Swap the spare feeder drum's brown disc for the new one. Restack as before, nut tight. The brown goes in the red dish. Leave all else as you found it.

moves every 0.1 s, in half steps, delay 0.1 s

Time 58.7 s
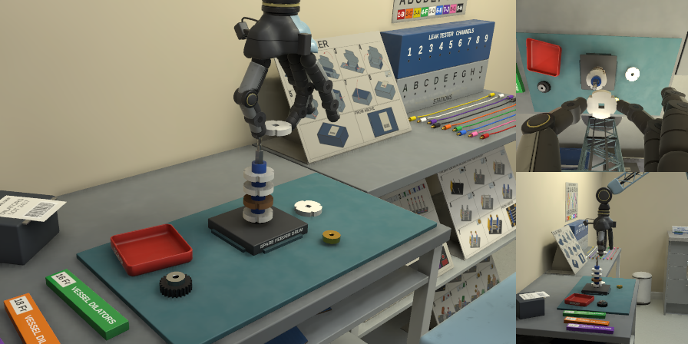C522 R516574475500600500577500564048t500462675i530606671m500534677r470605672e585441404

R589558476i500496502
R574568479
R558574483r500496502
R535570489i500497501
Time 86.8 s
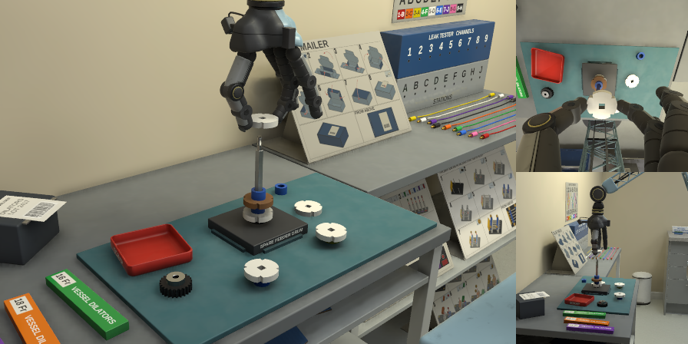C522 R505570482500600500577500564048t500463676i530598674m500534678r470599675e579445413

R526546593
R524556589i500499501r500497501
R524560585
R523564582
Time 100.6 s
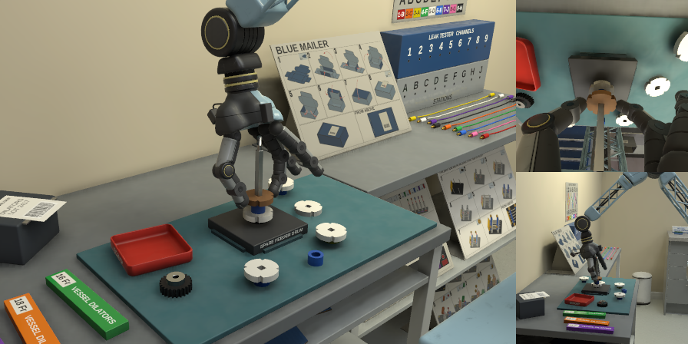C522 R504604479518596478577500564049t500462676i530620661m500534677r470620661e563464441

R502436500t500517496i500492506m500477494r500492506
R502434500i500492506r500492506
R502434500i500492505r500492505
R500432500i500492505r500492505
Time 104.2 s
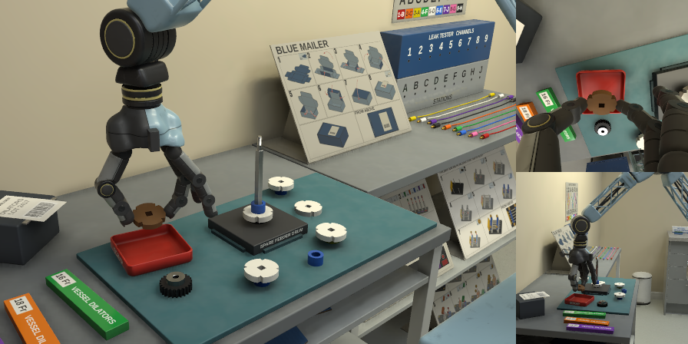C522 R459604456500600500587500548048t500463675i530595676m500534678r470595676e538462412

R500502498500416500500e519504536
R498502498500416500500
R498504500500420502500
R500510498500450502500
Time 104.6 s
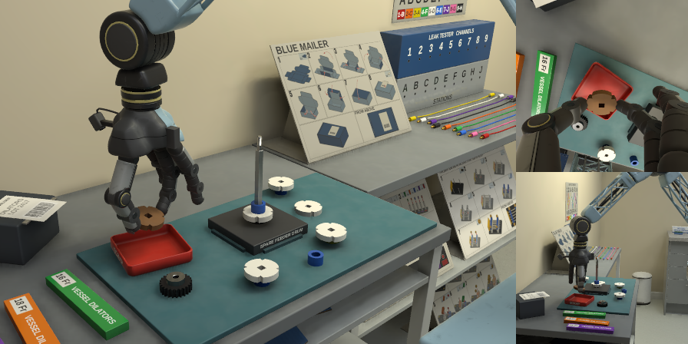C522 R459605456500600500536500593048t500463675i530595676m500534678r470595676e542463421

R500514498500482500500
R500512500
hold
hold
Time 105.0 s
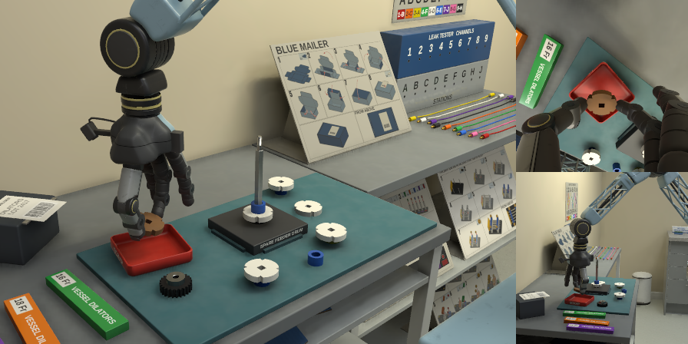C522 R459607456500600500528500596048t500463675i530595676m500534678r470595676e542464422

hold
R500518500
R502536500
R502546500
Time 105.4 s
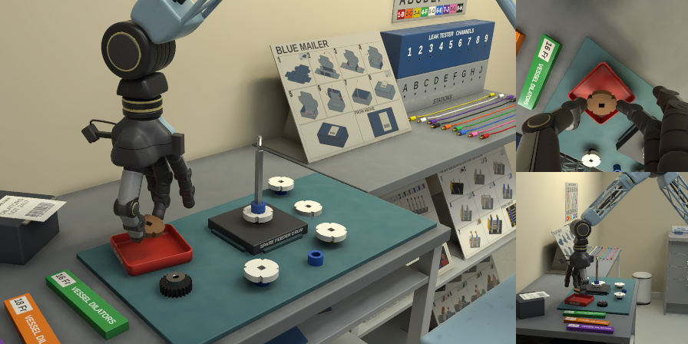C522 R459610456500600500529500596048t500463675i530595676m500534678r470595676e541465422

R500542500
R500532500
R500522500
hold
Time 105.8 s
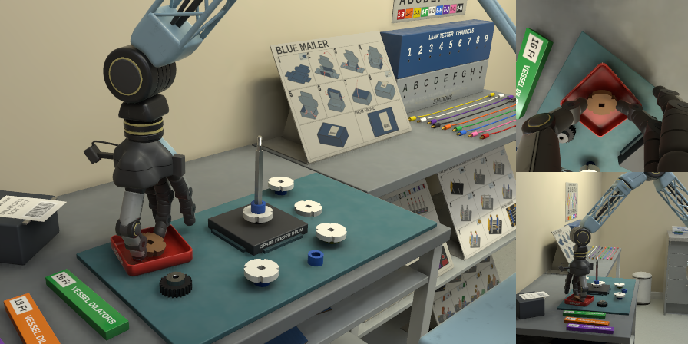C522 R459618456500600500529500596048t500463675i530595676m500534678r470595676e537468425

R502504498
hold
R500502500
Rt500512497m500482495
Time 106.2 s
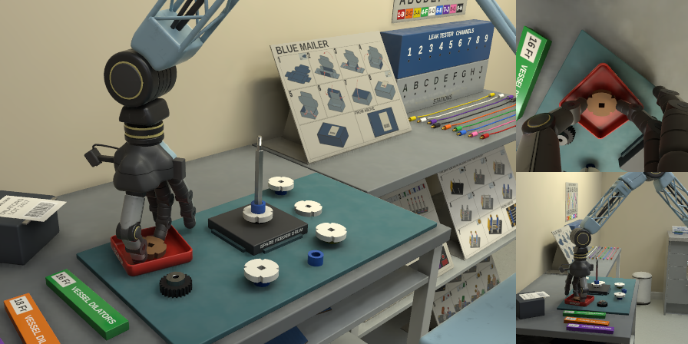C522 R459618456500600500529500596048t500463675i530595676m500534678r470595676e537469425

R500500500t500504499m500494499
Rt500499500m500501500
R500498500
Rt500499500
Rt500499500m500501500
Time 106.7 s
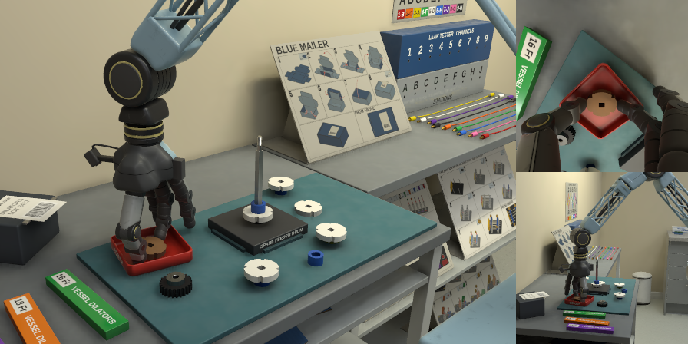C522 R459618456500600500529500596052t500461676i530595676m500536678r470595676e537469425

R502494500t500497500m500502500
R502484500t500496500m500504500
R500472500i500507497m500504500r500507497
R500466500t500498500i500518490r500518490
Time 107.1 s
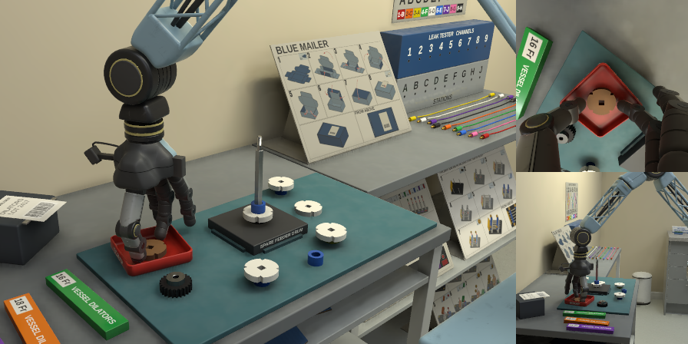C522 R460616456500600500529500596057t500458675i530595676m500538678r470595676e538467424

R500464500i500520488r500520488
R500470500i500518488r500518488
R500480500i500513491r500513490
Ri500509493r500509493
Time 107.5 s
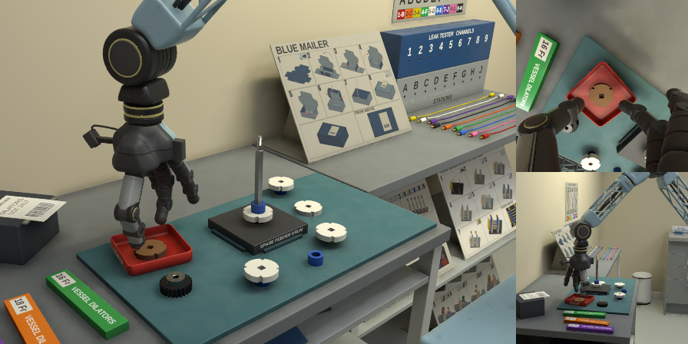C522 R459610456500600500529500596060t500457675i530616663m500540678r470617663e541465422

R500496500i500505495r500506495
Ri500502498
Ri500505496
Ri500505496r500501499
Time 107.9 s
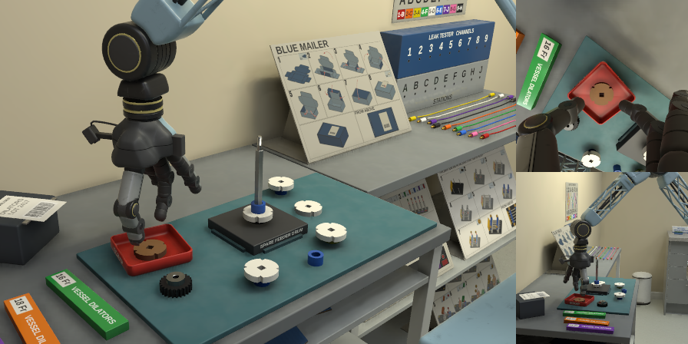C522 R459609456500600500529500596060t500457675i530620661m500540678r470624658e541465422

Rt500492503i500502498m500507502
Rt500476505m500524504
Rt500461503i500501499m500538502
Rt500459498i500504496m500541498
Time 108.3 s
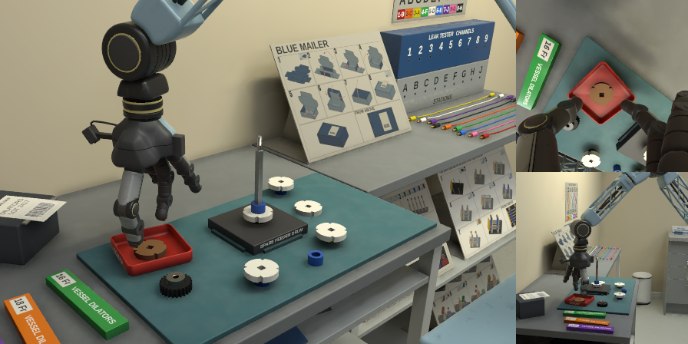C522 R459609456500600500529500596087t500444679i530621660m500555681r470624657e541465422

Rm500528496
Rt500484496
Rt500492498i500504496
hold
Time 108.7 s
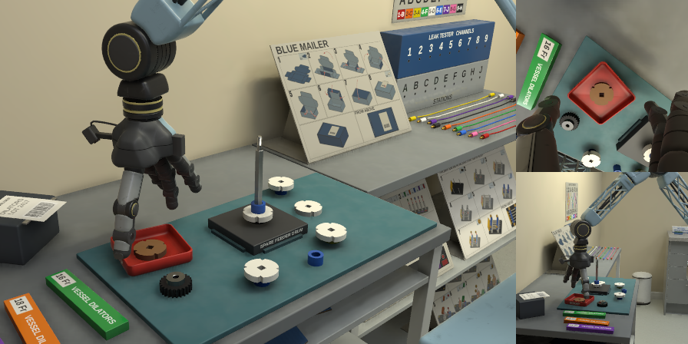C522 R459609456500600500529500596152t500411677i530622660m500589679r470624657e541465422

R500496500t500500499i500503497m500499500
R500480500t500505500m500495500
R500456500t500508500m500492500
R502426500t500509499m500490499e531474487
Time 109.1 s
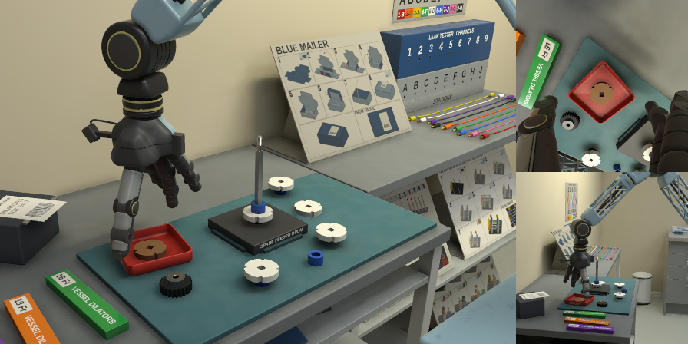C522 R459607456500600500529500596152t500410677i530621660m500588678r470624657e542464421

R502406502500504500500t500510499m500490499e540468482
R509396507500522500500t500509499m500490499
R519396512498542498500t500507500m500490500
R538404524498554498500t500506500m500489500
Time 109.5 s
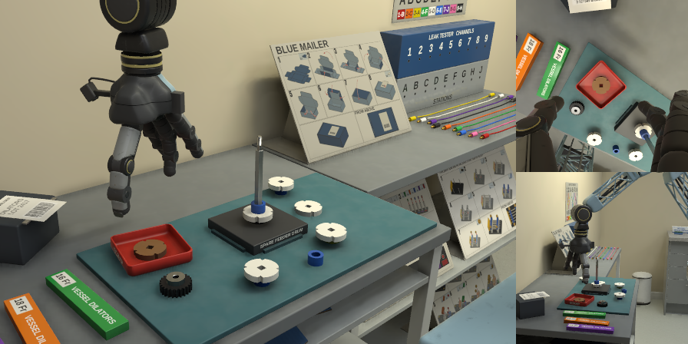C522 R460589456499600501535500594129t500422676i530621660m500574678r470624657e549457417

R557420537498558500500t500507500m500489501
R578444547500556500500t500507499m500489500
R587466554500556498500t500508499m500489500
R591486559498556498500t500508500m500488500
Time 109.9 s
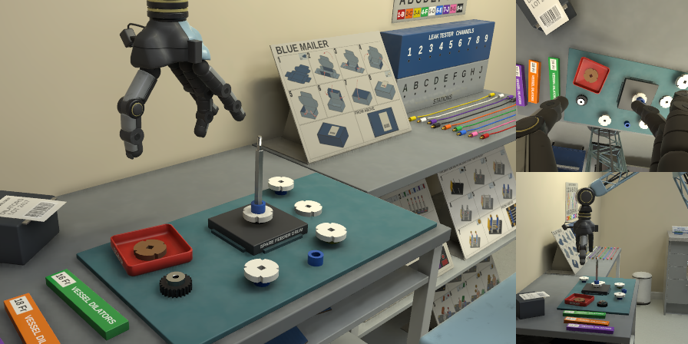C522 R471572463499600500569500572109t500429676i530621660m500561678r470624657e560450410

R593500561498556498500t500508500m500488500
R593510561500554498500t500509500m500488494
R593516559500554498500t500509500m500490491
R591524557500556498500t500510500m500496495
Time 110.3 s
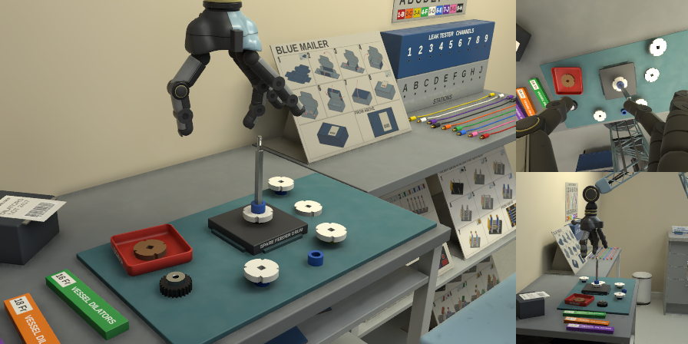C522 R491571475500600500592500539085t500438676i530621660m500547677r470624657e567447408

R591528559500556500500t500510500m500498496
R589536556500556500500t500509498
R587542554500556498500t500510493e510504525
R580554552500554498500t500503498m500498499
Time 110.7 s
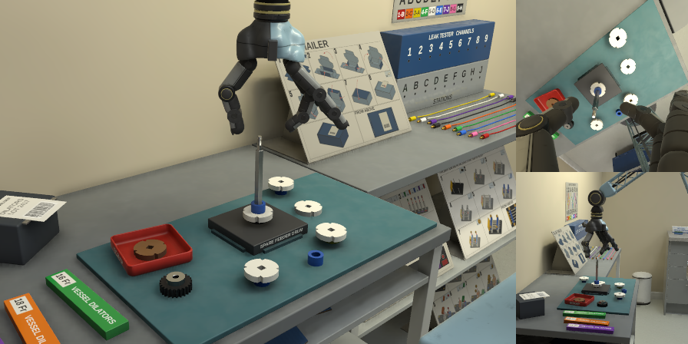C522 R510577487499600499600501498069t500449676i530621660m500541670r470624657e571446410

R574566547500554498500t500505501i500501499m500492498r500496503
R561582538502556498500t500502497i500504497m500501500r500501500
R544592528502552500500t500504498m500499500r500501500
R525596516502532500500t500508497i500501499m500493498r500497503
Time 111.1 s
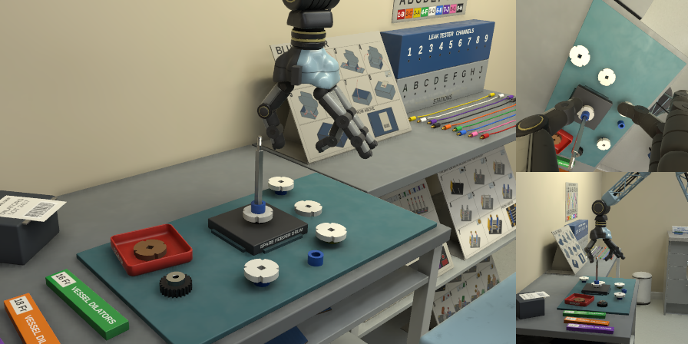C522 R527593497500600500589500454058t500456672i530622660m500537668r470624657e567451420

R511594507t500501496i500502498m500502501r500499500
R502582500m500504501r500501499
R500566500
R500546500500500500500
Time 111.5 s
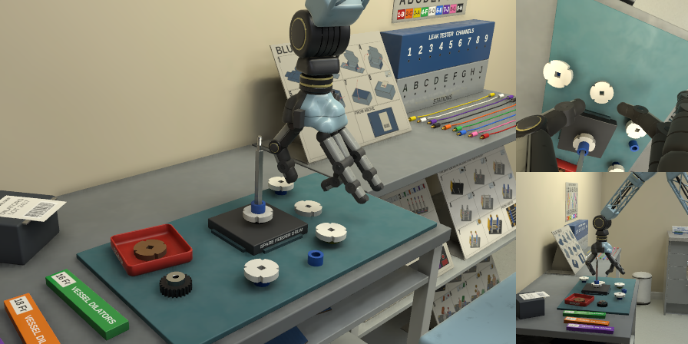C522 R529612499500600500584500446056t500459668i530624657m500539669r470621661e561458429

R500530498
R500514498
hold
hold
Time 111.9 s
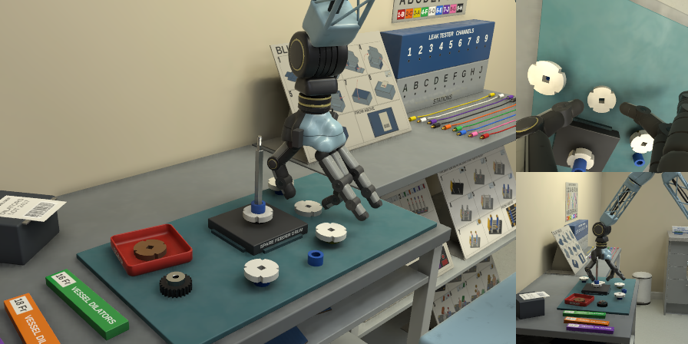C522 R529617499500600500584500446059t500458667i530625657m500540669r470623658e559459431

R502514502
R502528502
R502528502
R502518500e501508514
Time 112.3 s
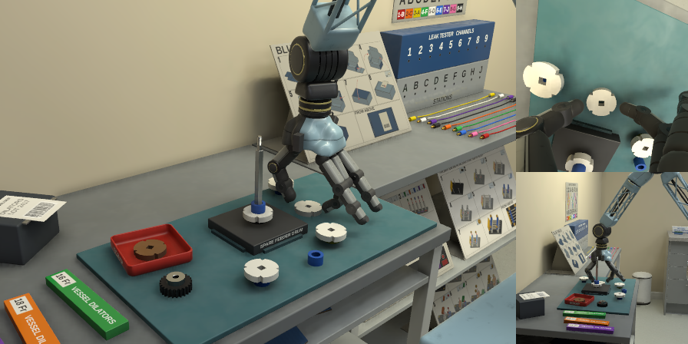C522 R529621499500600500584500446059t500458667i530625657m500540669r470623658e558461434

hold
R502510500
hold
Rm500501501
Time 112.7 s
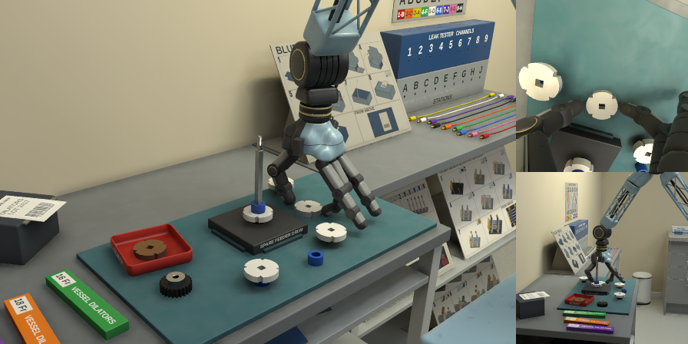C522 R529621499499600500584501446059t500458666i530625657m500540669r470623658e559461434

Rt500501498m500499498
R502514500t500505493m500495492
R502518500t500509492m500491492
Rt500512494m500494494
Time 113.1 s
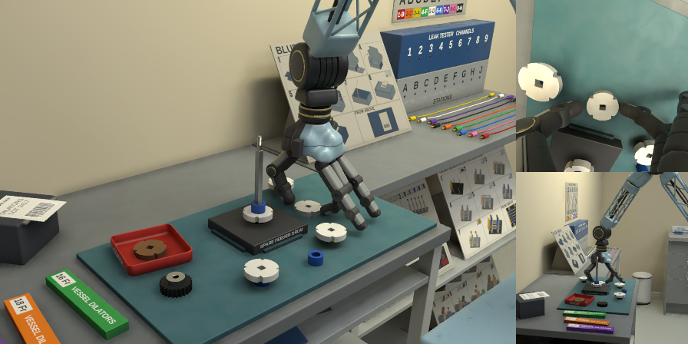C522 R529623499499600501584501446052t500460661i530625657m500535662r470623658e559462435

Rt500502502i500498502m500499501r500500499
R502506496i500493506m500498502r500497503
Rr500495504
Rt500502501i500492506m500495498r500496504
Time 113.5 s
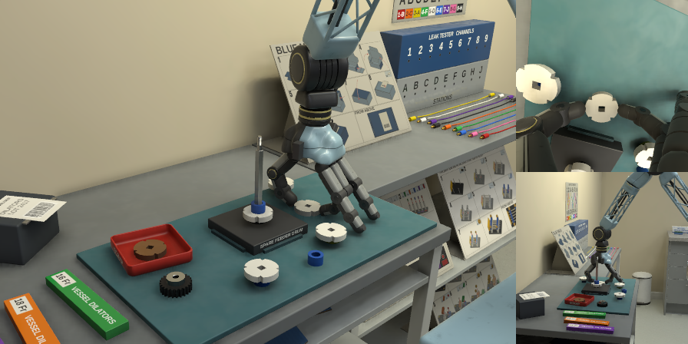C522 R529623499499600501584501446051t500460661i530620661m500535663r470619662e558462435

Ri500492506r500496503
Rt500504499i500492506r500495503
Ri500492505m500497498r500497502
Ri500493505
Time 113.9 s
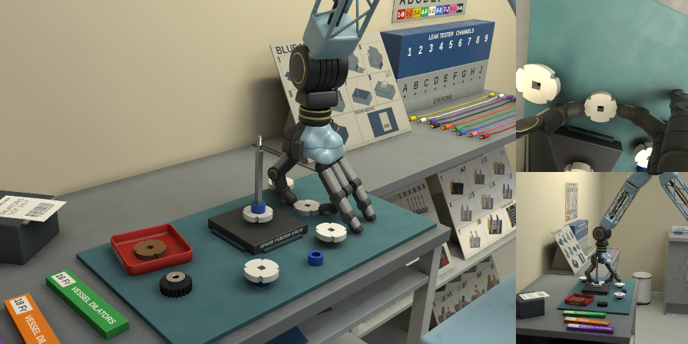C522 R529623499500600500584500446050t500460661i530615665m500533661r470614666e558462435

hold
Rt500504499i500492505
R500502500i500494504m500497498
R500486500
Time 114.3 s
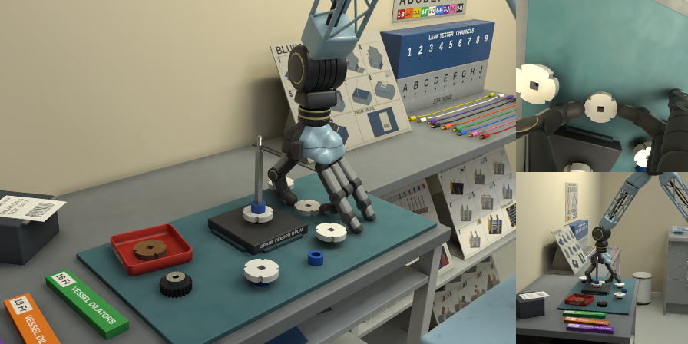C522 R530623499501600499584499446050t500461660i530613666m500534661r470613667e558462435

R498462500i500493504
R498428496
R501404494502498500500
R499394484500486500500
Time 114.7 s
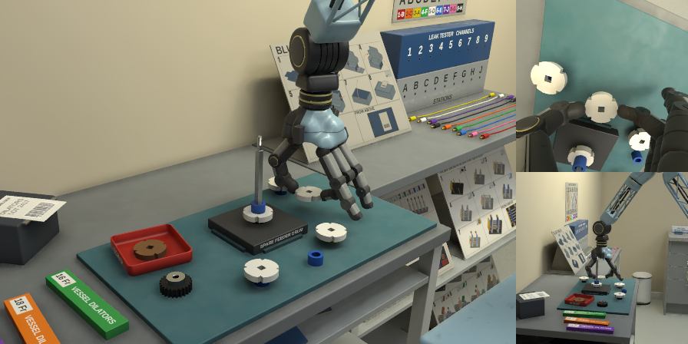C522 R529610498500600500584500446050t500461660i530606670m500534660r470610669e562456427

R501396472500474500500
R501406450500466500500
R499422426500466500500
R496450407498466498500
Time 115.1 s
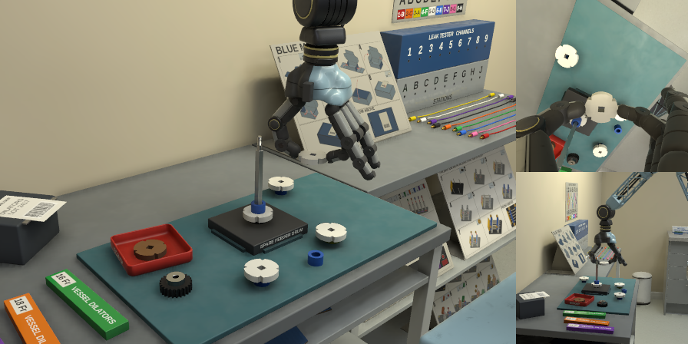C522 R529591488499600501594501465050t500461660i530606670m500534660r470610669e573446411

R497478397498466498500
R498502391498466500500
R498514391498466500500
R499528400498466500500
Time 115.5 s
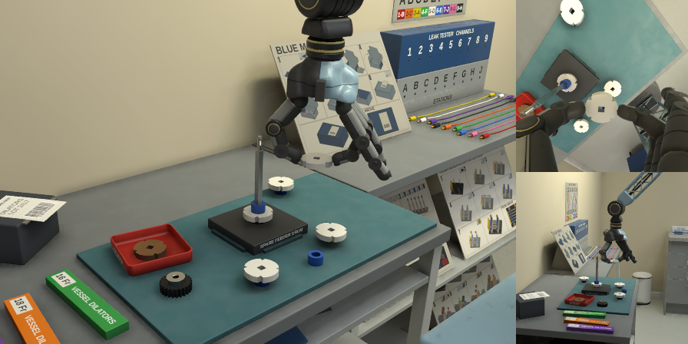C522 R528589466500600501599500490049t500461660i530606670m500534660r470610669e580441399

R498540413498466500500
R498548436498466500500
R500548460500468500500
R500540480500480500500
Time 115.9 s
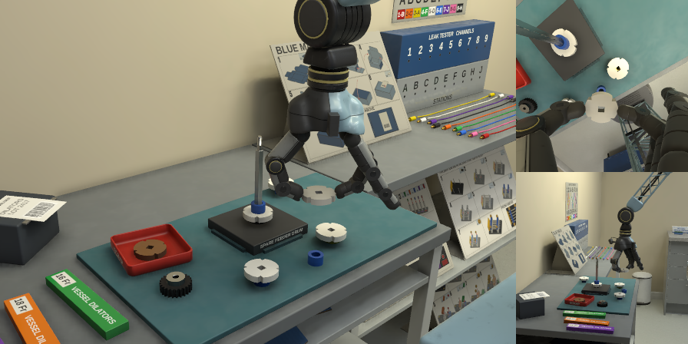C522 R528597453500600500599500512049t500461660i530606670m500534660r470610669e580441397

R501528492
R500514498
R500506500
hold
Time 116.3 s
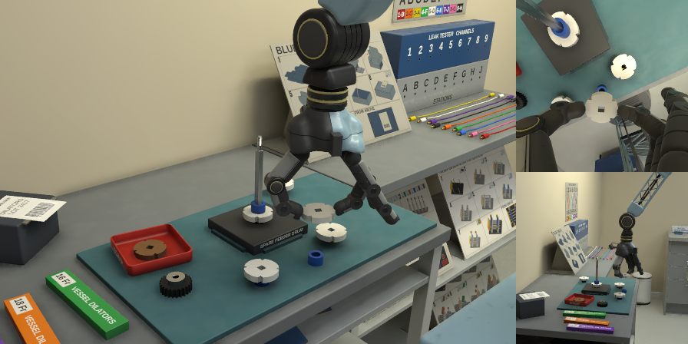C522 R528602451500600500598500518049t500461660i530606670m500534660r470610669e577442399

hold
R502518500498500504500
R502536500497500506500e489510531
R502554500e478516542
R500558500
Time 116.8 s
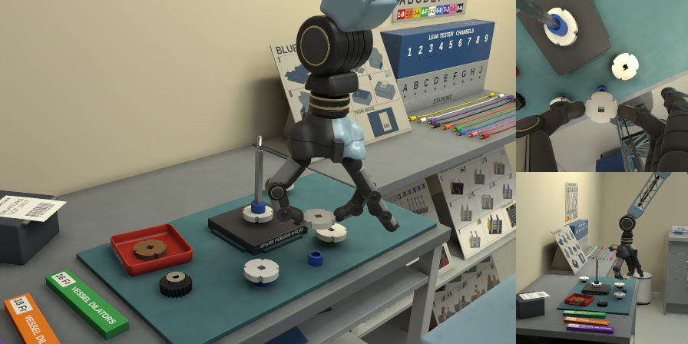C522 R528606451498600499598502517049t500461660i530606670m500534660r470610669e576443402

R498554498
R500544500
R502530500
R500520500
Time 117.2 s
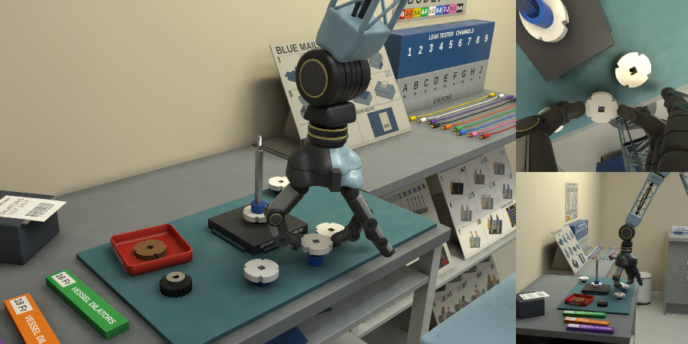C522 R528618451498600499598502517049t500461660i530606670m500534660r470610669e568448412

R500510498
hold
hold
Rt500502500m500498500r500502499
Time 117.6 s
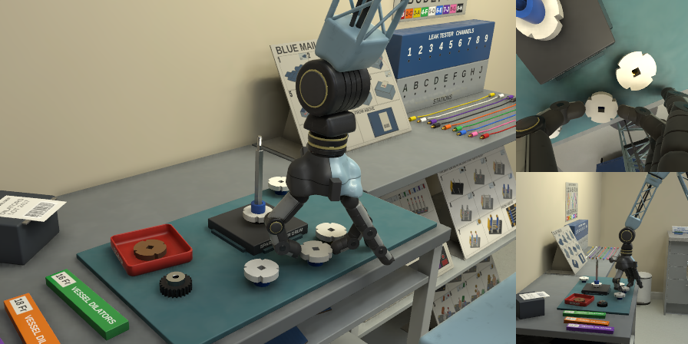C522 R528620451497600499598503517049t500461660i530606670m500534660r470610669e567448412

R500498500t500501500m500499500r500501500
Rt500499501m500500501
Rt500499502m500501501
R500498502t500498503m500501502
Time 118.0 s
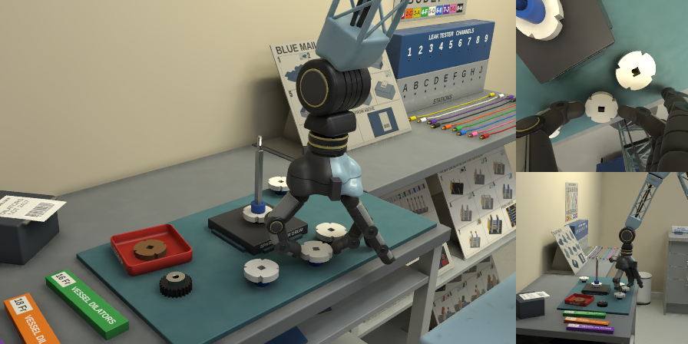C522 R528619451497600499598503517051t500461661i530606670m500535661r470610669e568448412

R500496502498500500500t500498503m500502503
R500488502488500497500t500495506m500505507
R500478504476500494500t500498504i500505497m500504507r500505497
R499472508470500493500t500500502i500512493r500508494
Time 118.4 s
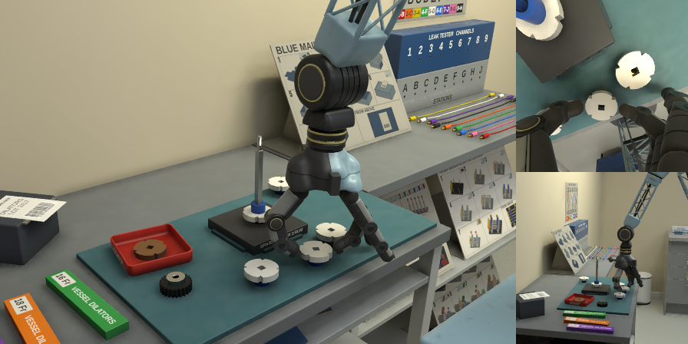C522 R528618451499600494598502517059t500457666i530606670m500539666r470610669e568448413

R497470508470500493500i500514490
R497476506471500491500t500502499i500511491r500509492
R497484506471500491500t500500499r500508493
R500494504480498496500i500509492
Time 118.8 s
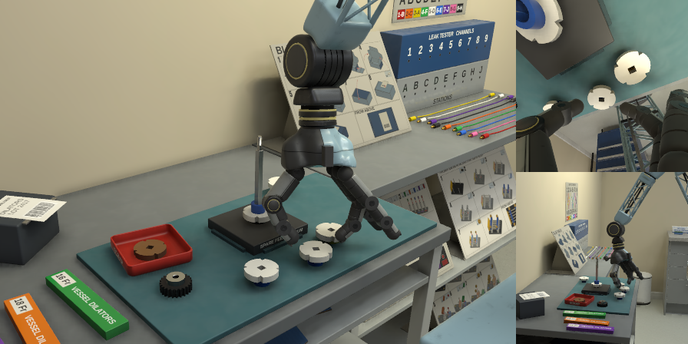C522 R528612452504596474599500517060t500457668i530617664m500541670r470619662e569450419

Rr500504496
R500498498498500500500
Rr500501499
Ri500503497
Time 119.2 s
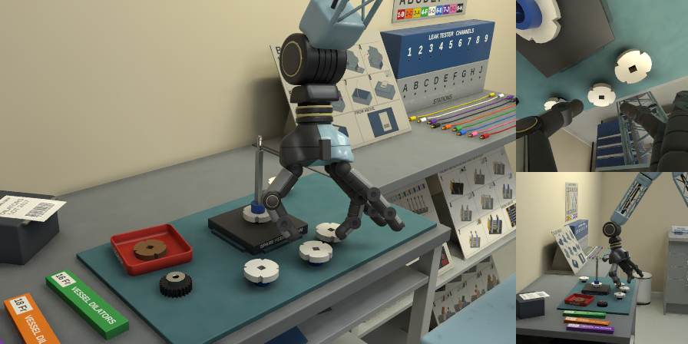C522 R528611452506595468599500517060t500457667i530623659m500541670r470624657e568452423

hold
Rt500493505m500507504
Rt500477511m500522509
Rt500465511m500535509
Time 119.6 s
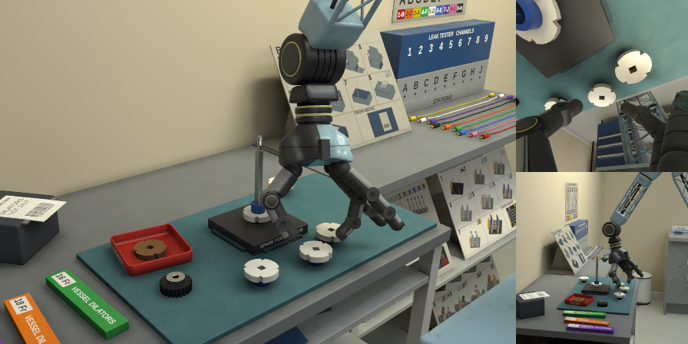C522 R528612452506595468599500517076t500450672i530622659m500549674r470624657e568452423

Rt500458504m500535505
Rm500529500
Rt500484498
Rt500493499
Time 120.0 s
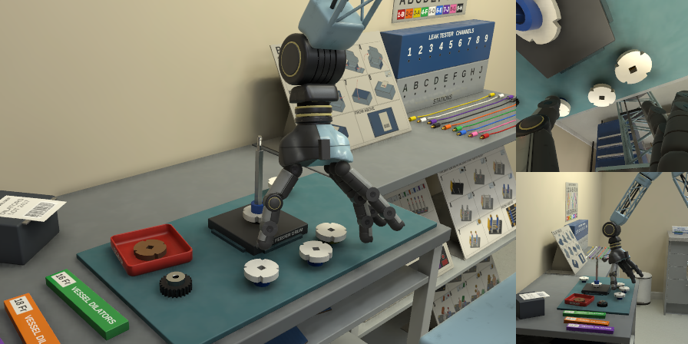C522 R528612452506595468599500517152t500410676i530622659m500589679r470624657e568452423

Rt500498500
Rt500501500i500502498m500498500
R502502500t500505500m500495500
R502504500t500508500m500492500
Rt500509499i500503497m500490499
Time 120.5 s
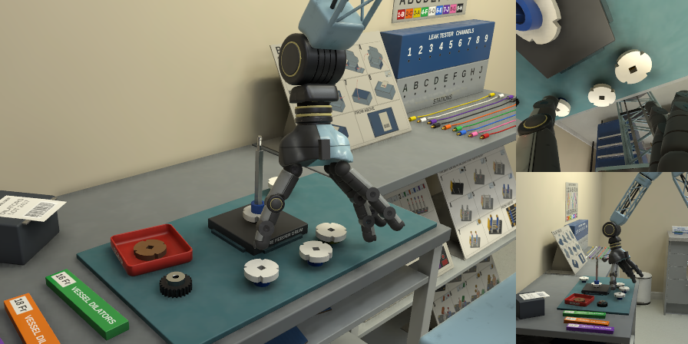C522 R528612452506595468599500517152t500410677i530622660m500588679r470624657e568452423

R500502498t500510499m500490499
R500502498t500509499m500490499
Rt500507500m500490500
Rt500506500m500489500
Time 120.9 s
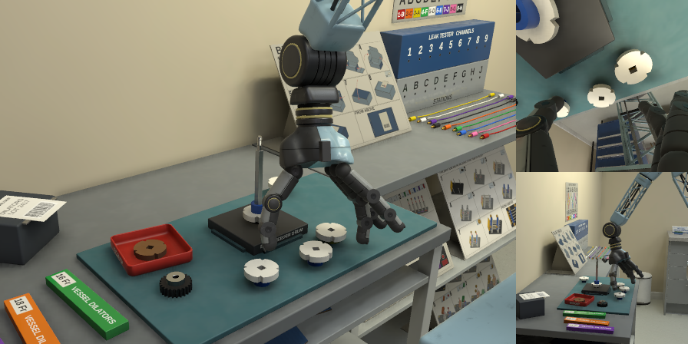C522 R528612452506595468599500517127t500423676i530621660m500573678r470624657e568452424

Rt500506499m500489500
Rt500507499m500489500
Rt500508499m500489500
Rt500508500m500489500
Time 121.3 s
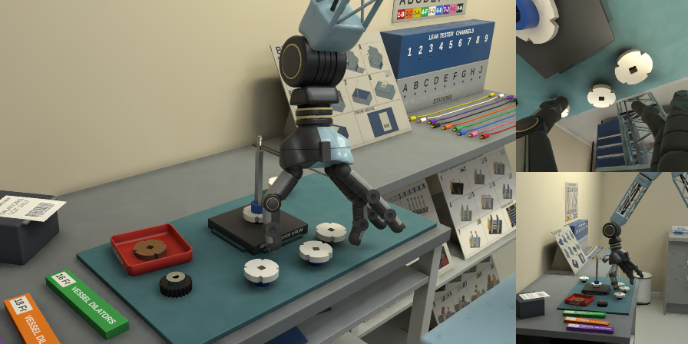C522 R528612452506595468599500517109t500429676i530621660m500562678r470624657e568452424

Rt500509500m500488500
Rt500509500m500488500
R500502500t500509500m500488500
R500514500t500509500m500488500
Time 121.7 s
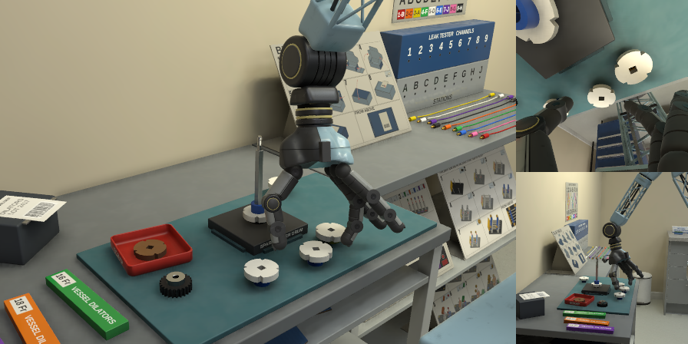C522 R528612452506595468599500517086t500438676i530621660m500548678r470624657e568452424

R500524500t500509500m500488500
R500524500t500509500m500488500
R500516500t500510500m500495500
Rt500511500m500502500
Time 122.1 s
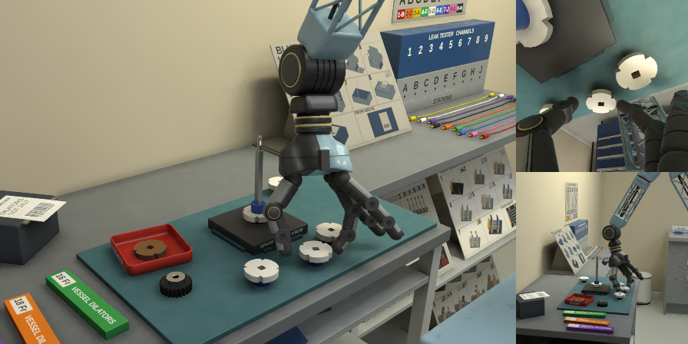C522 R528616452506595468599500517063t500448676i530621660m500534678r470624657e566454426

Rt500512500
Rt500512500
Rt500512500
Rt500501500i500503497m500493499r500499501
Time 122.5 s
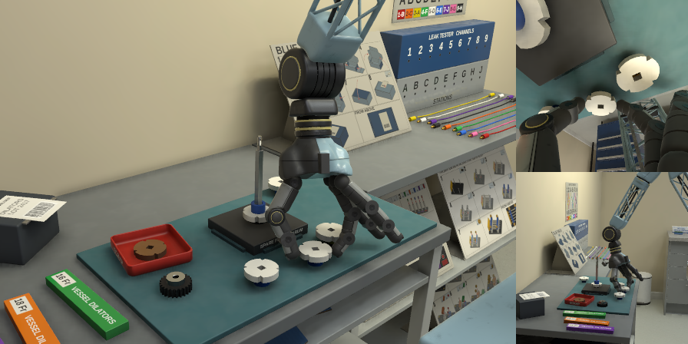C522 R528617452506595468599500517052t500460676i530621660m500536678r470624657e566455427

R500498500t500504498i500500499m500481496r500495505
R500482500t500509497i500496503m500472492r500493506
R500460502500498500500t500513496i500494505r500493506
R498430504500492500500t500517496i500495504m500477493r500492506
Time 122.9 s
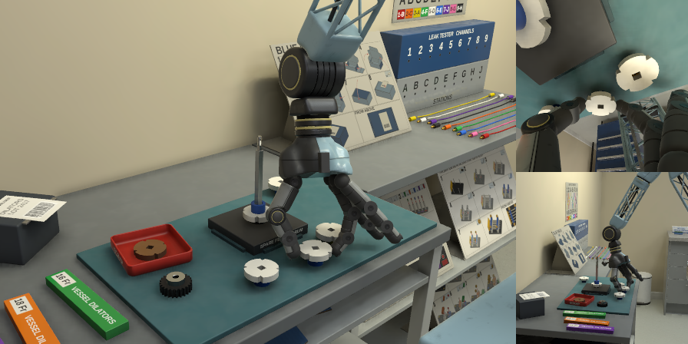C522 R528616452506595468599500517048t500460676i530617664m500532678r470621660e566454426

R493410507500484500500i500496503r500492506
R485400515500480500500i500496502r500492506
R478400522500478500500i500497502r500492505
R469404533498478498500i500498501r500492505
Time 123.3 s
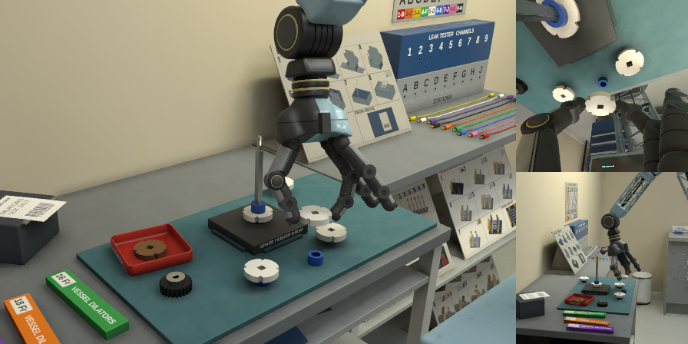C522 R526596454508595470596500528048t500461676i530609670m500532677r470611668e573447414

R462410543498478498500i500495503e504498498
R451424554498478500500i500496503r500494504
R444434561500478500500i500495503
R442448563500478500500i500498501r500497501
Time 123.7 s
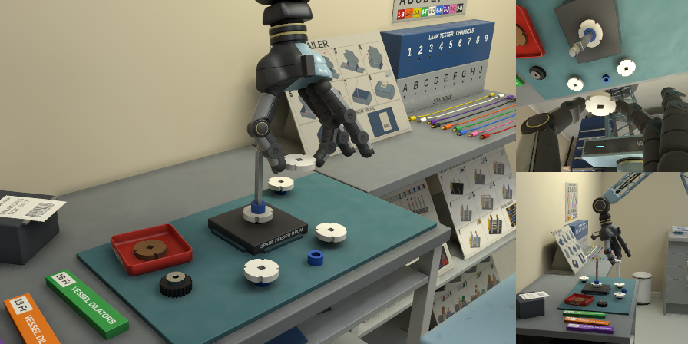C522 R517578464513595471590500543048t500461676i530606672m500532677r470603673e572447415

R442460561498480500500i500501499r500500499
R451476554498480500500i500500499r500500499
R460492544500478500500i500498501r500497501
R474506526500478500500i500496502r500494503
